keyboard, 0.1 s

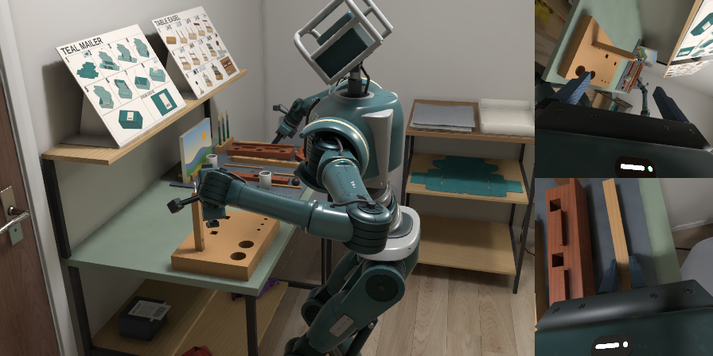R 4 808 2245, -56 81 17, 29 0 96, 19. L -155 563 1203, -20 49 85, -10 -87 48, 110. Base. Camera 835, -1 39 92, 100 3 0

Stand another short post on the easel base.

R> r5 x19
